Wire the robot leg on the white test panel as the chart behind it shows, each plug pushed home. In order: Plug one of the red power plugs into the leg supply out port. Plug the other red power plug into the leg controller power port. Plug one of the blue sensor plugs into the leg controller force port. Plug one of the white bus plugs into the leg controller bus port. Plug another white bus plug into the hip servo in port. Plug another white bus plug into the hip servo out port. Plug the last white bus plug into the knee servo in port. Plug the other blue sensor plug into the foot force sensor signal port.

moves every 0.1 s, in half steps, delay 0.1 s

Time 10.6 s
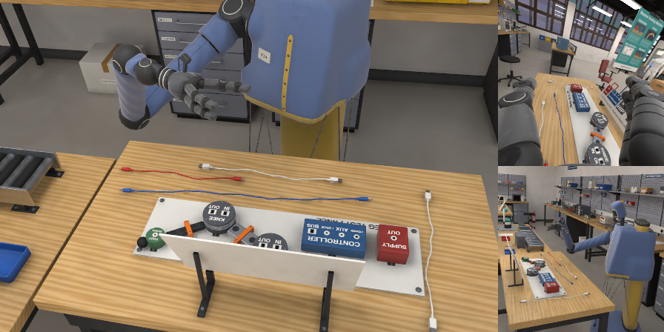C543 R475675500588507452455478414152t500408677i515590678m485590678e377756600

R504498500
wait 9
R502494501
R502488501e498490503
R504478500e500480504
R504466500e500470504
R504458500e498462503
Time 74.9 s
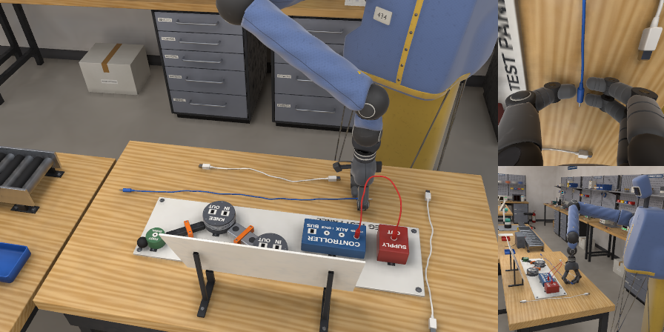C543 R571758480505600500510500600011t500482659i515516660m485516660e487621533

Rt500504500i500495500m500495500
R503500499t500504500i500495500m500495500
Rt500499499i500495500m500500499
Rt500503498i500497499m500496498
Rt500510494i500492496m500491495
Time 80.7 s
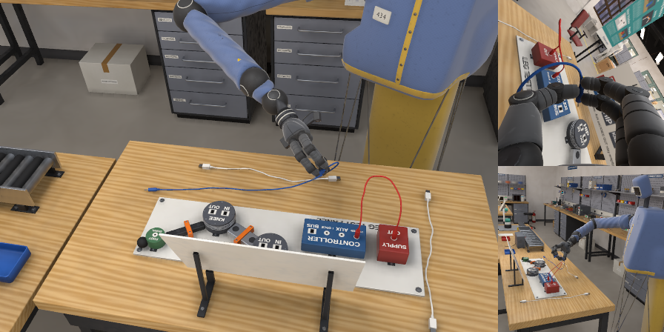C543 R536712460545526415448429452001t500486659i515509660m485511660e441671627

R496558422519490430500
R501550438520482438500e531570446
R506546457520476445500e529556450
R511546472519476455500e529552454
R516544479514484471500e525542461
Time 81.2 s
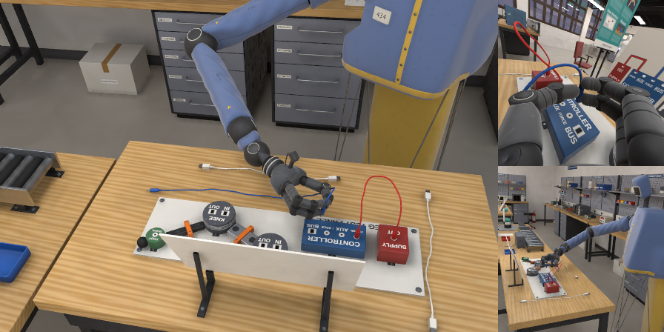C543 R537728442569507428429484431001t500486659i515509660m485511660e450695609

R517534487508490486500e518530473
R510514494e509514489
R504502500500500500500
R502498501
hold
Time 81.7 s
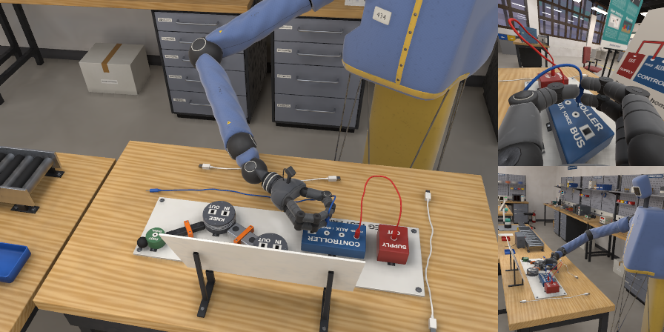C543 R539732441572504431432491428001t500486659i515509660m485511660e452698606

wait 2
R502502501
R501506503
R501508503499500497500
R501508503
R501508503
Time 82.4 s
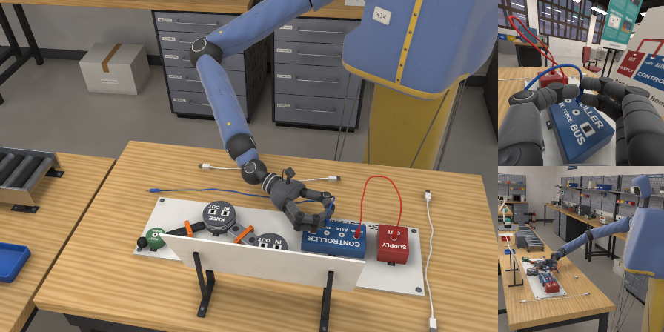C543 R538734441572503431431492428001t500486659i515509660m485511660e453700606

R501508503498502499500
R503508502
R504508500498500499500
R506506497
R509504496
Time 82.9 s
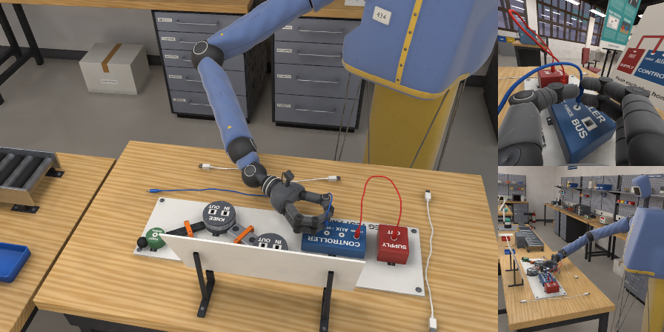C543 R538737441572502431431492428001t500486659i515509660m485511660e454702607

R507502495
R506502497
R505500499
R505500499
R506500497
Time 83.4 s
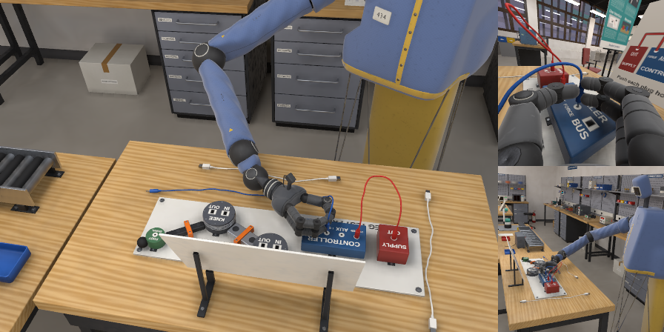C543 R539738440572502431431492428001t500486659i515509660m485511660e455703606

R506502497
R504502498
R504502498
R503498499
R502498501
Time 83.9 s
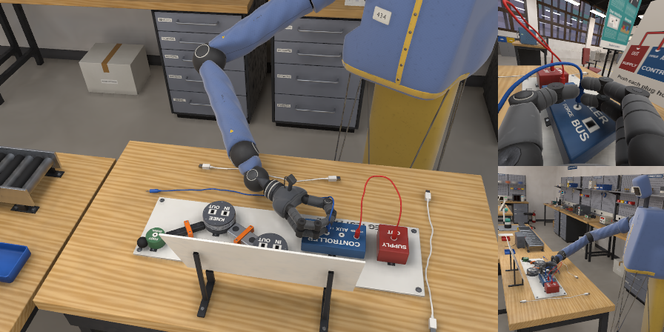C543 R540739440572502431431492428001t500486659i515509660m485510660e455704605

hold
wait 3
Rt500521486i500483490m500481489
R502500501t500523484i500482489m500480488
R502502501
R502504501i500481488
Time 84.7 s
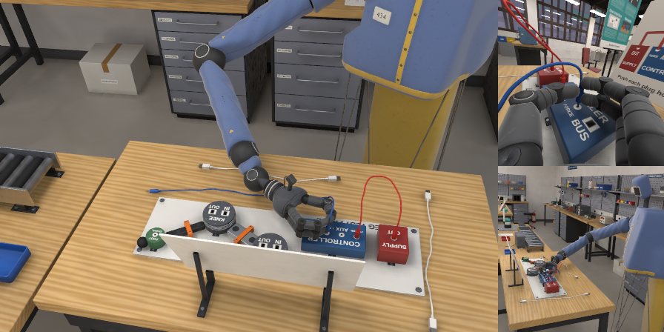C543 R540739440572502431431492428001t500486659i515509660m485510661e455704605

R502506501
R502510501
R503512499
R503514499
R502514501
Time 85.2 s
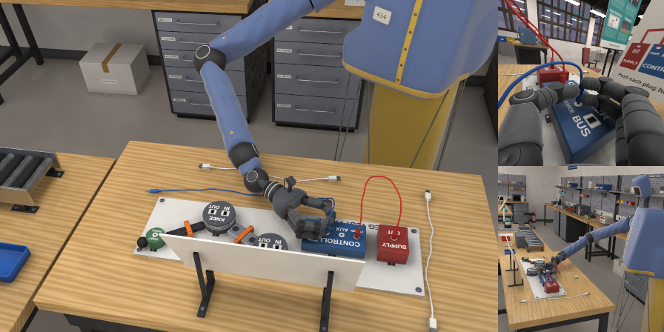C543 R540740440572502431431492428001t500486659i515509660m485510661e456705605

R502518501
R502522501
R502524501
R503522499
R503524499
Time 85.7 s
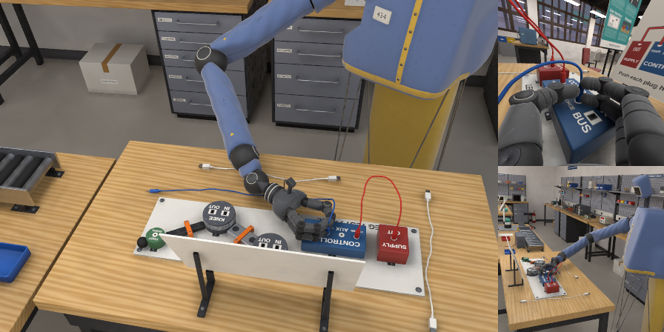C543 R539742440572501431431491428001t500486659i515509660m485510661e456706605

hold
R503500499
hold
R503500499
R503500499498500499500
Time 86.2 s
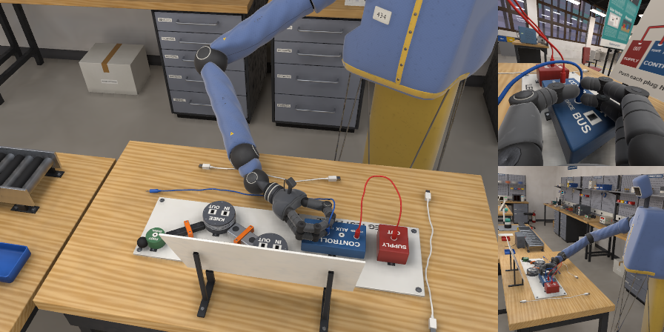C543 R539742440572502431431492428001t500486659i515509660m485510661e456706605

hold
hold
R502500501502500501500t500521485i500484489m500483488
Rt500508492i500497495m500495494
R501498503t500493499i500511499m500510498
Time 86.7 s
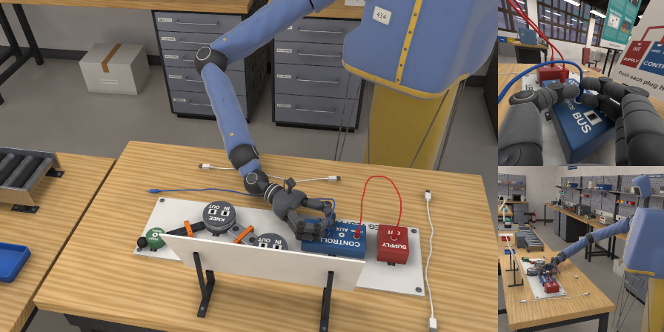C543 R539742440572502431431492428001t500486659i515509660m485510661e456706605

R497498505t500487500i500516500m500515500
R490494513t500485501i500517501m500516501
R485488522t500491501i500510501m500513501
R473478540t500497500i500503500m500505500e483482541
R461466556m500499500e475472559
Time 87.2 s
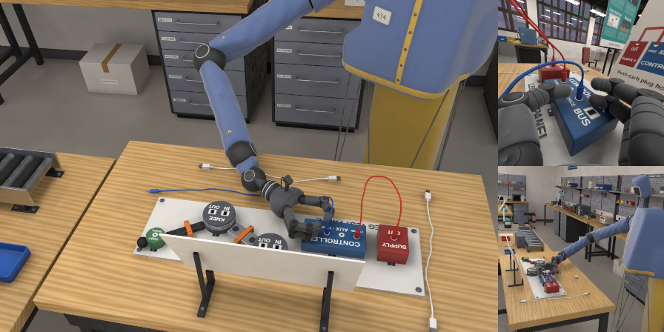C543 R536740444572502431431492428032t500472658i515526660m485528660e453704612

R456452569496502502500t500501500i500499500e472464574
R459446576491504511500
R481450581477508533500
R508458587462514554500
R537466593455512566500e481452589
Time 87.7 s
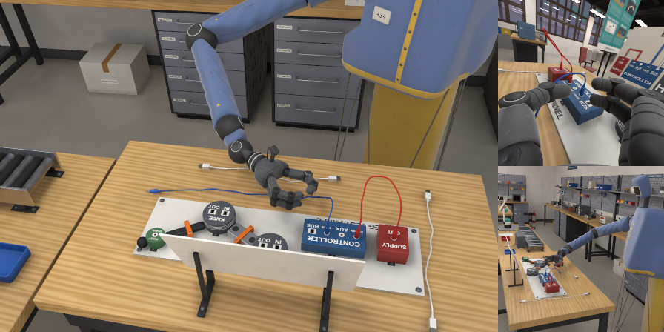C543 R527729462568505427430478433030t500473658i515525660m485526660e447694630

R553472593455506574500e484450576
R559470589455498578500e487450566
R560470588455490578500e492454558
R559474578457484579500e493456544
R558480568457478579500e494462531
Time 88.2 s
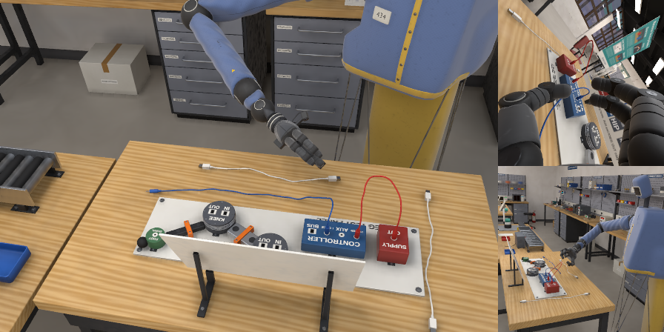C543 R539721487558515420467414460030t500473658i515525660m485526660e443681651

R554488554457472579500e494466515
R550494542458470577500e494470503
R549504531459466576500e492470486
R547510522458464573500e493472473
R544516511459464571500
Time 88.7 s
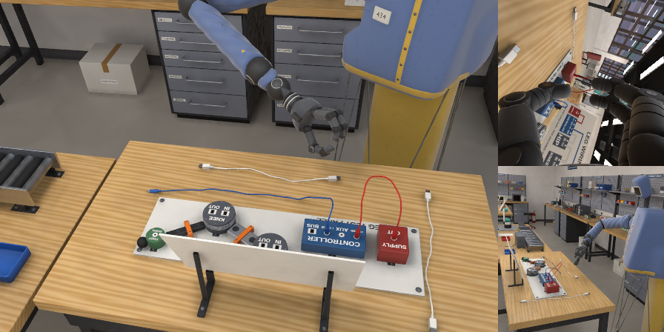C543 R553720501561528426543410501030t500473658i515525660m485526660e441672653

R545520505458462573500
R545522498460460574500
R544526491461460572500e496482426
R546528485461460572500e495476416
R546528480462460570500e501476406
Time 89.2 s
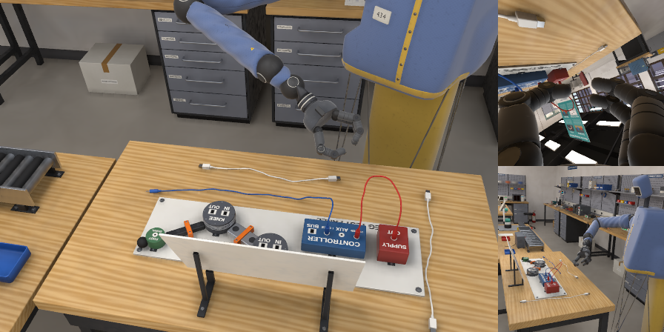C543 R565726502562543434579465551030t500473658i515525660m485526660e440668637

R547528474464458571500
R548526468465456572500
R553524464468456572500
R556522463472458569500
R556516463478460563500e541486364
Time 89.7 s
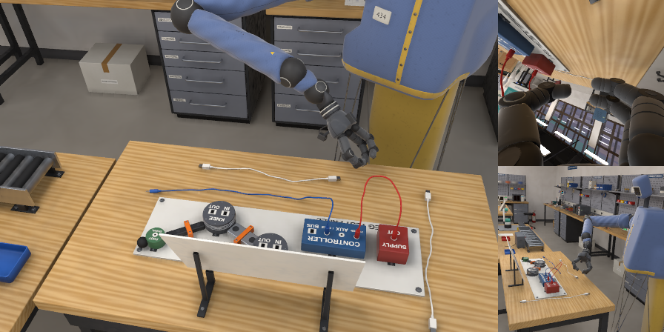C543 R577735494552560439550536579030t500473658i515525660m485526660e443663605

R554510462482462559500e548492368
R550506464487464555500e559460361
R550502464491466552500
R550498464493468549500
R550496464497470545500
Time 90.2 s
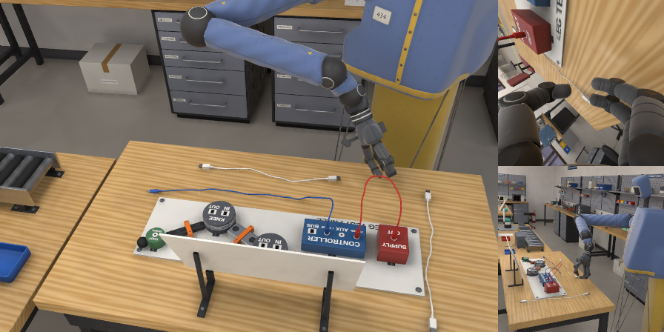C543 R592739483535576445486562577030t500473658i515525660m485526660e462649559

R550494464501470542500
R548492461507470541500
R549490459511470541500e620402391
R553488456517466539500
R556488451525464537500
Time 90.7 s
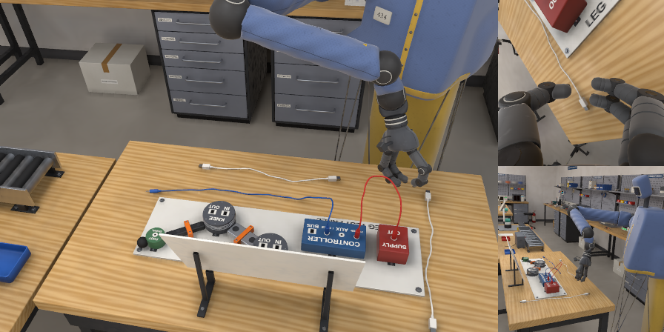C543 R603738473520587455446548569030t500473658i515525660m485525660e485630533

R554498457532462532500
R553514468538460526500
R542530487543460518500
R530542508548458509500
R519550523543464502500
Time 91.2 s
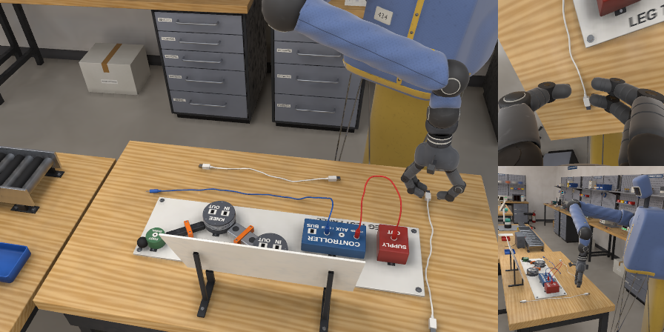C543 R616741465506599490414510551030t500473658i515525660m485525660e518618513

R514552531529478498500
R509538528515488497500
R505516515
hold
hold
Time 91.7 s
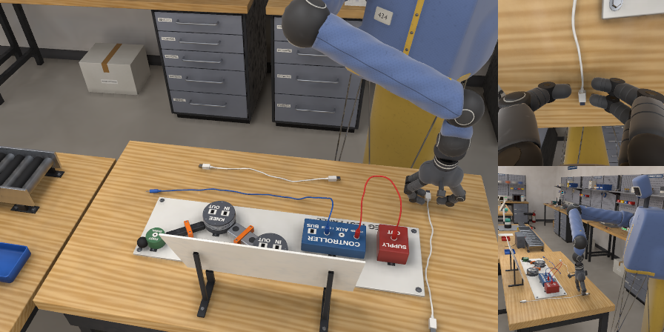C543 R620752471506599515406500533030t500473658i515525660m485525660e528625508

hold
hold
R499498502
R498498503
R498498503
hold
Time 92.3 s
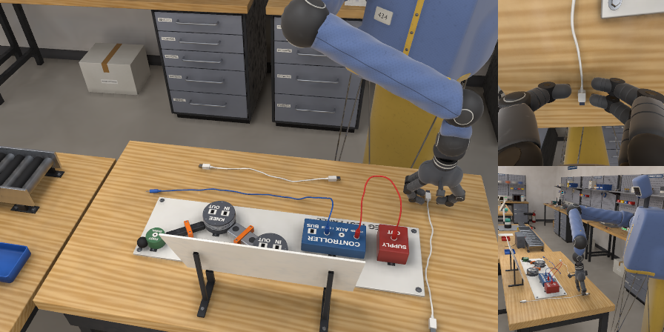C543 R619752471506599515406500534030t500473658i515525660m485525660e527625508

hold
hold
R501500503502498501500
R500502507501496503500
R504504509499496502500
R504504509500496500500
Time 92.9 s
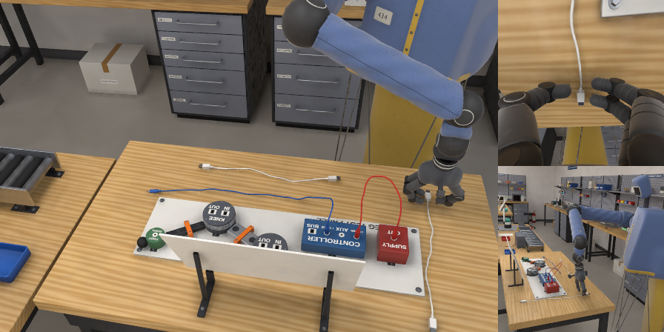C543 R619753472505599515405500532030t500473658i515525660m485525660e528625507

R501504510500494500500
R501504510500494500500
R503504511500494500500
R503506511
R504506509500498500500
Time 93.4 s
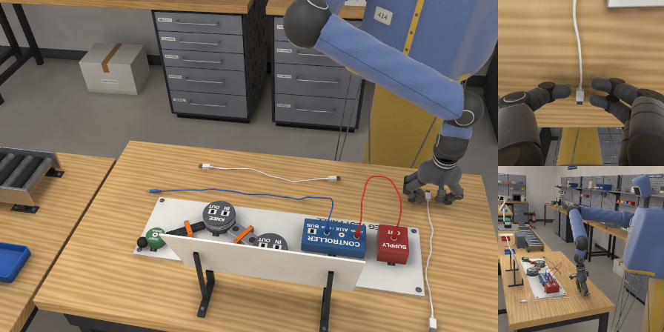C543 R620755474504599516404500527030t500473658i515525660m485525660e529626507

R502506508500498500500
R501506510
R503506511
R504506509
R502506508
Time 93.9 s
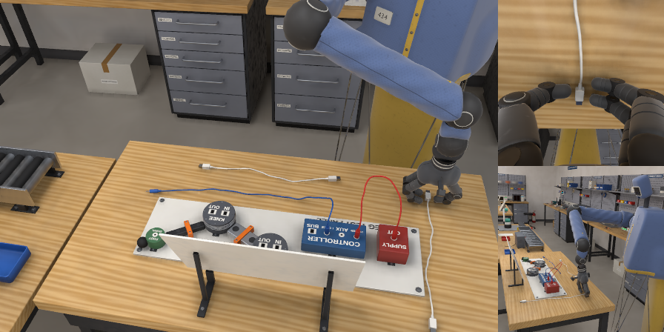C543 R620757476504599516403500526030t500473658i515525660m485525660e529627507

R502506508
R502498501
Ri500501502
R500498500
hold
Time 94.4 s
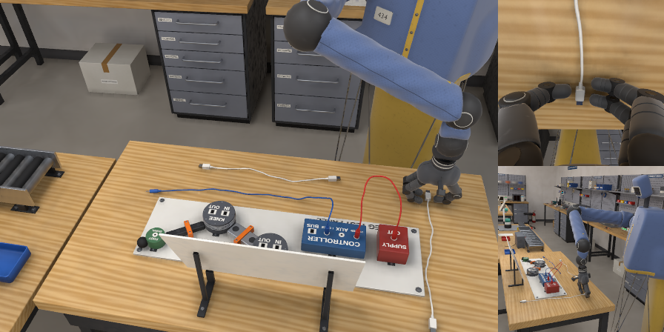C543 R621758477504599516403499526030t500473658i515525659m485525660e529628507

hold
Ri500501501
Rt500501500i500499501m500499500
R500498500t500505500i500496500m500495500
Ri500495500
Rt500504500i500495500m500495500
Rt500503500i500495500m500495500
R500498500i500495500m500495500
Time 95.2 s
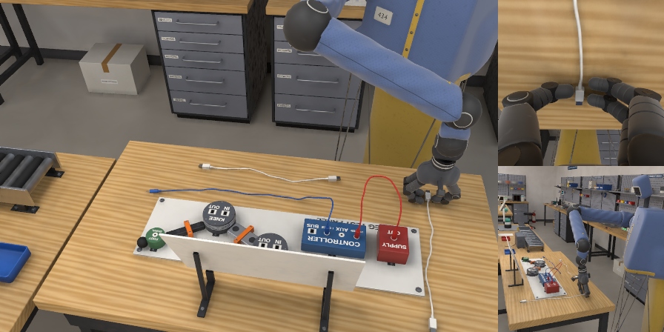C543 R620757477504599516403500526020t500478658i515520660m485521660e529628507

Rt500503500i500495500m500495500
R502498501t500503500i500495500m500495500
Rt500504500i500495500m500495500
R501500503t500499500i500495500m500501500
Ri500495500
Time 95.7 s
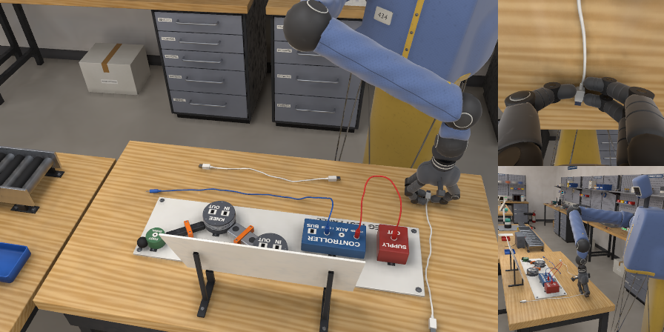C543 R620757477504599516403500526011t500481659i515513660m485515660e529628507

R501502503i500495500
Ri500495500
R502500501i500496501
Ri500496501m500499500
Rt500506498i500498499m500496499
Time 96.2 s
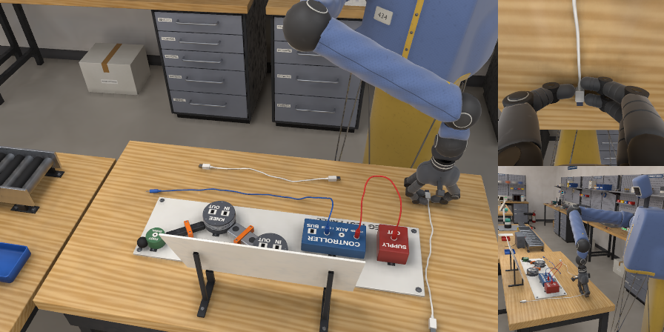C543 R620758477504599515403500526011t500479659i515508660m485517660e529628507

Rt500513494i500493496m500491496
Rt500519489i500488492m500486492
Rt500519489i500487492m500485492
Rt500518490
Rt500517490i500487493m500486493
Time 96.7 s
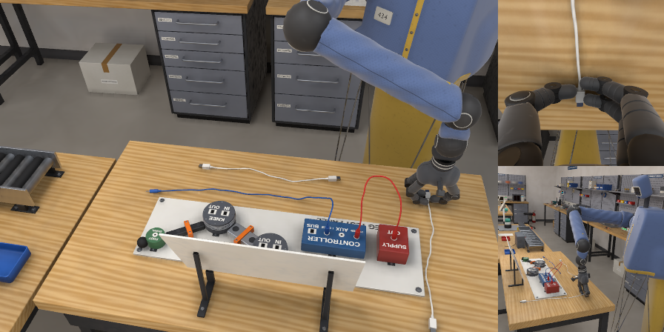C543 R620758477504599516403500526007t500482658i515507659m485515660e529628507

R502496501t500518489i500486492m500485492
R501472503495502501500
R501438503488506500500t500516491i500487493m500487494
R501404505482512499500t500513493i500490495m500489495
R500382507475518499500i500489494
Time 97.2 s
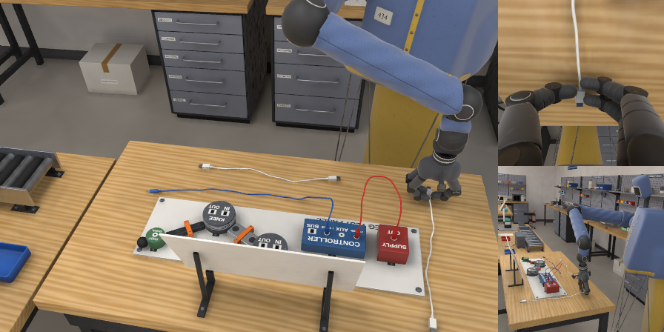C543 R620751477504599511404500528006t500482658i515507660m485515660e527623508

R498372508470522496500t500516491i500487493m500487493
R496370507466524492500t500517490i500486492m500485493
R494372506465526489500t500518489i500485491m500484492
R494370506467528486500
R493370505470530480500e439438562
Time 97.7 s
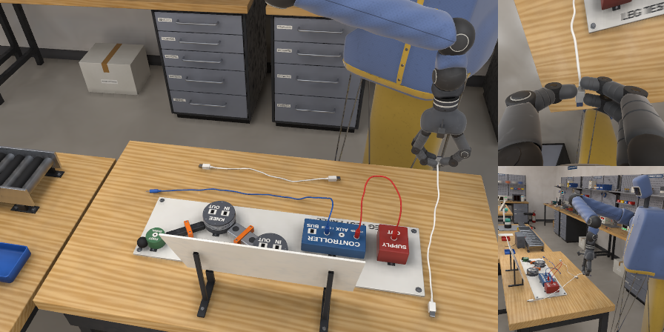C543 R619717477508598480412516545006t500483659i515507660m485515660e513603520

R491372504472530477500t500519489e434446566
R488372505476532473500e430458570
R483374506481534468500e428468574
R468378507487536467500
R454382508489536464500
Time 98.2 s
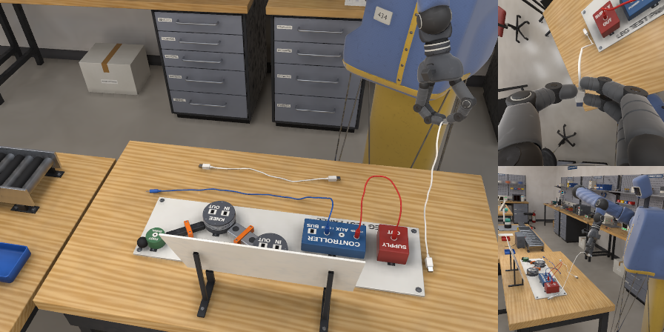C543 R616682478519586453437547561006t500483659i515508660m485515660e496588538

R437396510491538463500
R420412514495540460500
R408432516498540460500
R398452517500538461500e393554623
R393466517502538460500e399564629
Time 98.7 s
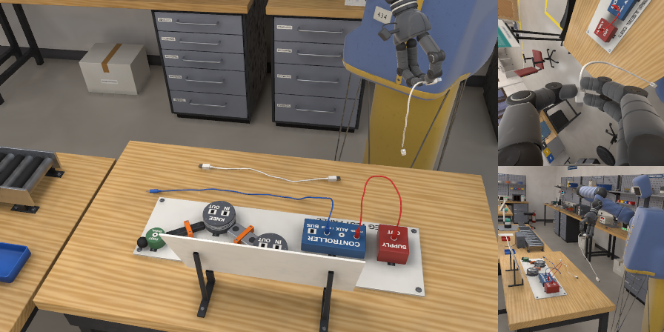C543 R596655482528574439483567573006t500483659i515508660m485515660e470589566

R397482519505536459500e409578627
R397492519506538457500e419584629
R392496519507540456500e431586633
R388498519509542452500e437590642
R387496520511544449500e452586641
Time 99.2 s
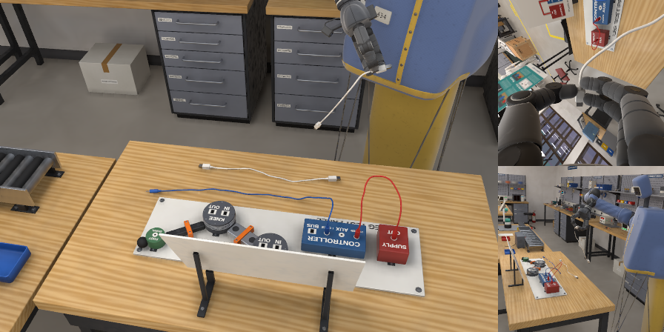C543 R565650487532564430538559571006t500483659i515508660m485515660e447608601

R386494522510546446500e465576646
R383492523512548442500
R379490523514548439500
R376492523515548437500
R379492523513546436500e504552634
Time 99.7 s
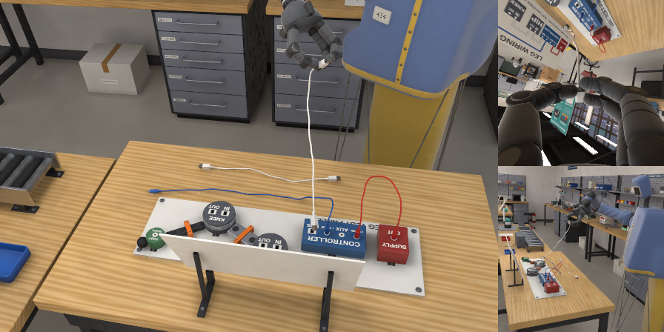C543 R532648493531556423587516547006t500483659i515508660m485515660e438628638

R380494524514546435500
R380500524517544434500
R388524523518542432500
R403552520519538430500
R451586509519534430500
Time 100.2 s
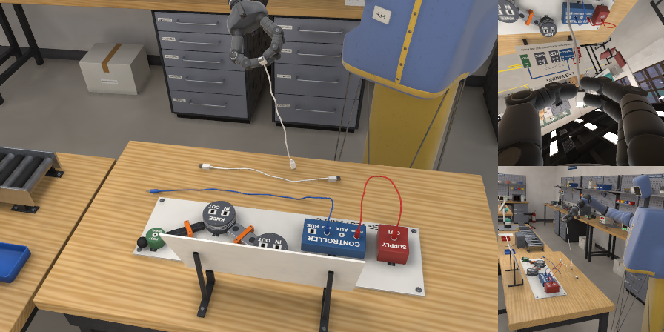C543 R498649500530549418588453505006t500483659i515508660m485515660e441640668

R509610496520530433500e508552530
R544618488522524437500
R554614490523518440500
R557614489525514441500
R559616485527510441500e502562480
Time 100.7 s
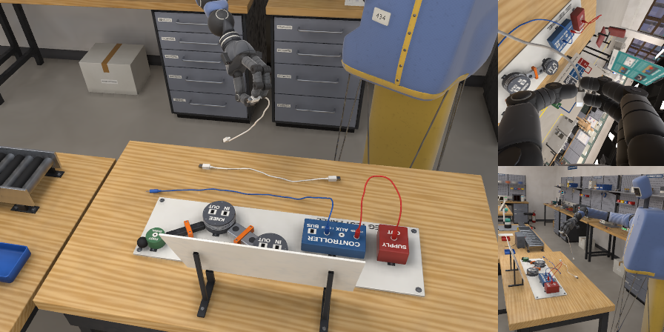C543 R497678499539544419540413472006t500483659i515507660m485515660e443655674

R555610476527506441500e501560466
R552608465531504442500
R550596446535498444500
R547582423537494443500
R537556404537492447500t500518489
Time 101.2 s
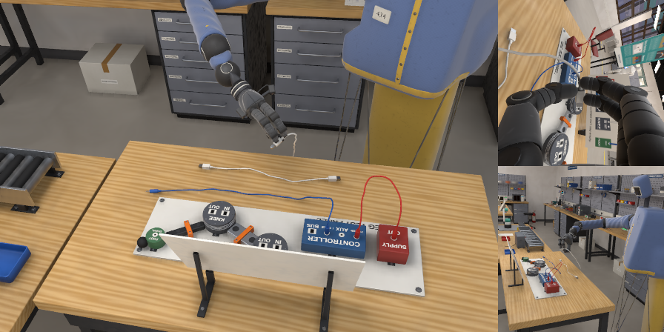C543 R512709491559539429488418445006t500483659i515507660m485515661e442673659

R526528395539490453500t500519488i500485491m500484491e502532356
R520512396538486457500e505510351
R517506399538486462500e516510352
R516506403539486465500e526514354
R516508408538486466500t500517489i500486492m500485492e533512353
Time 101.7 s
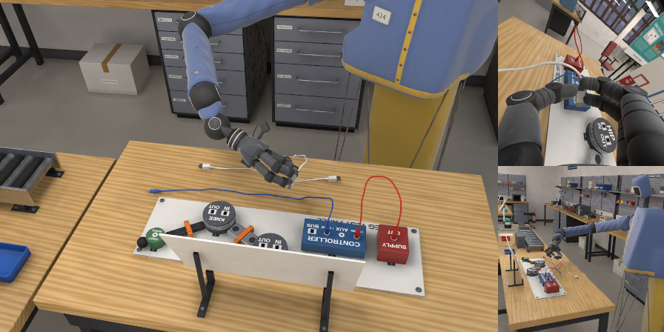C543 R519718463582529450465455418006t500483659i515507660m485515660e444683620

R524530422539484469500t500519488i500485491m500484491
R535554439538484474500
R537556456531486478500
R531548470524488482500
R518526485515494490500t500517489i500486492m500485492
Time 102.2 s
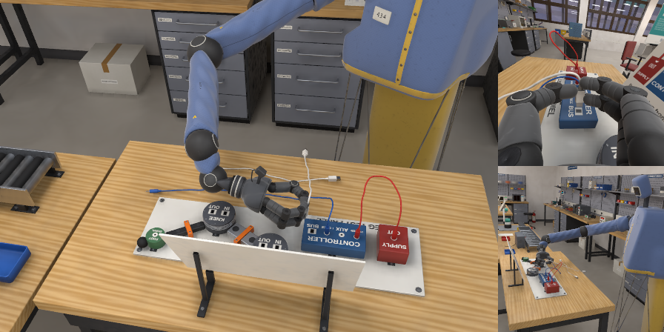C543 R526728444595516472472496404006t500483659i515507660m485515660e456687584

R507508495
R502498501t500516490i500487493m500486493
Rt500514492i500489494m500488494
hold
hold
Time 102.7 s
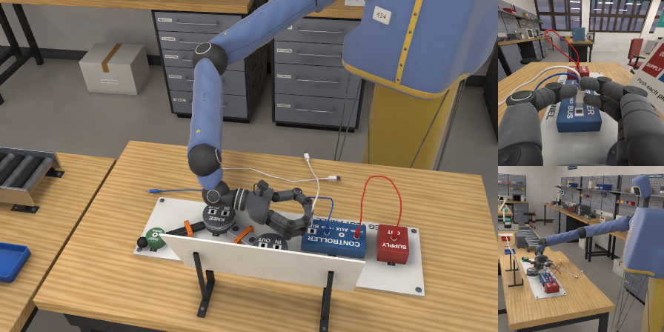C543 R528732442596514476475504403006t500483659i515507660m485515661e459689578

hold
R505496499
hold
R504498500
hold
hold
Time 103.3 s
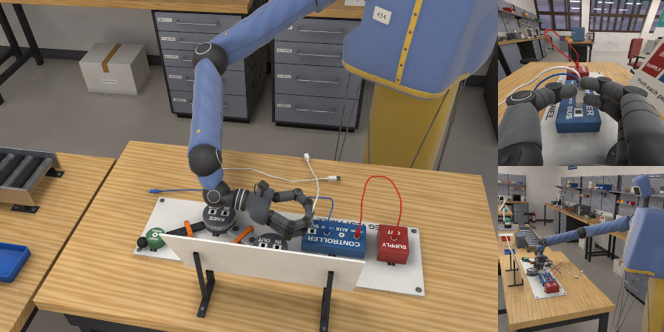C543 R528732442596514475475504403006t500483660i515507660m485515661e459689577

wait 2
R502502501
R502506501499498497500
R503508502
R503510502499500497500
R503510502
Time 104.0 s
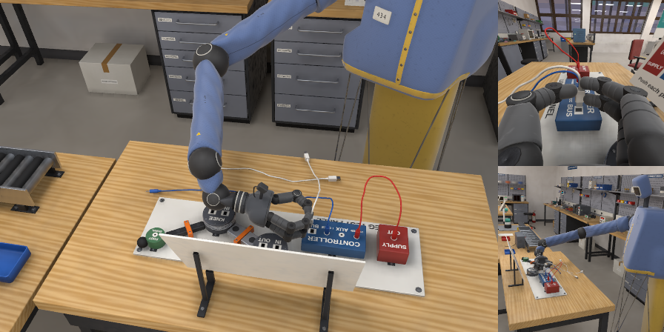C543 R528734442596512476475504403006t500483660i515507660m485515661e460689577

R503510502499500497500
R503510502
R506510501498500499500
R507508500498500499500
R507506500
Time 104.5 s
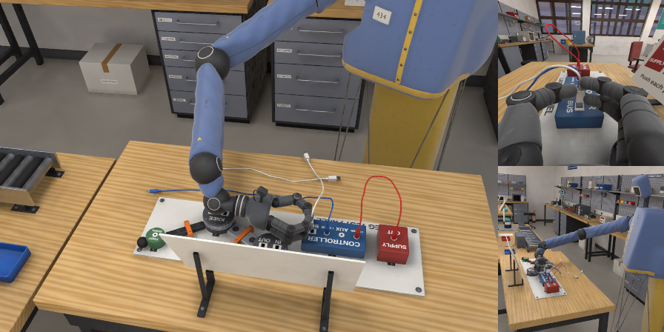C543 R528737442597510476476503403006t500483660i515507660m485515661e461692577

R507504500
R509502501
R507502500
R507500500
R507502500
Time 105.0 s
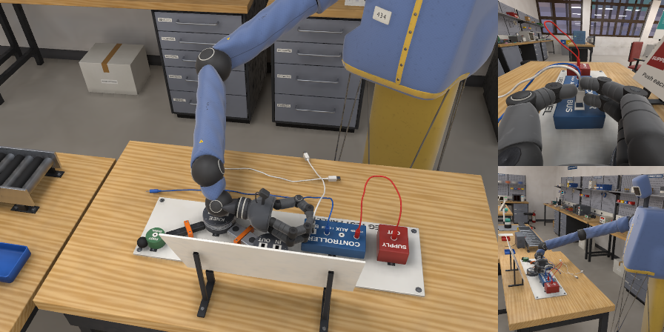C543 R530739442597510476476503403006t500483660i515507660m485515661e462693576

hold
R502496501t500517489i500487492m500486492
Rt500518489i500486492m500485492
hold
R504498500
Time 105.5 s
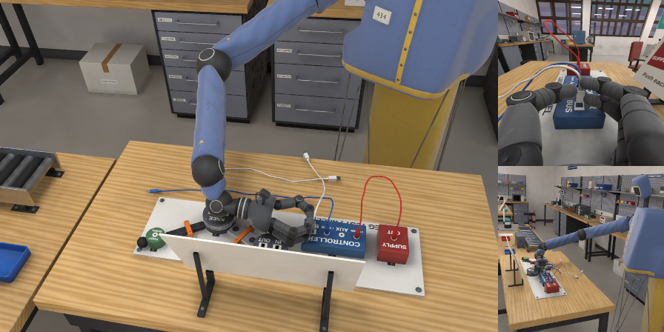C543 R530739442597510476476503403006t500483660i515507660m485515661e462693576

hold
hold
Rt500517490m500486493
R503500502t500518489m500485492
R503502502
R502504501t500519487i500485491m500484491
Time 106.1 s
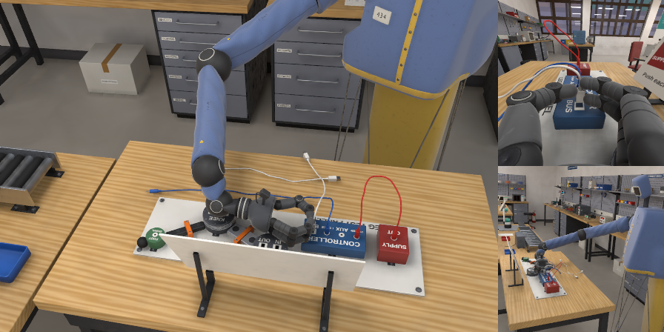C543 R530739442597510476476503403006t500483660i515507660m485515661e462693576

R502506501t500521486i500483490m500482490
R502512501t500523484i500481488m500480489
R502516501t500524483i500480487m500479488
R503520502
R502522504
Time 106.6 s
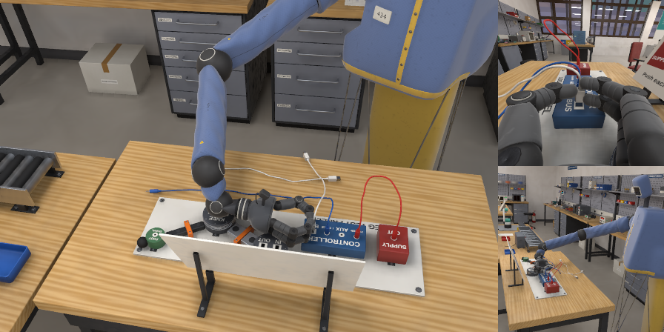C543 R530739442597510476476503403005t500483660i515507660m485514660e462693575

R503520502
R503522502
R502524501
R502498501
hold
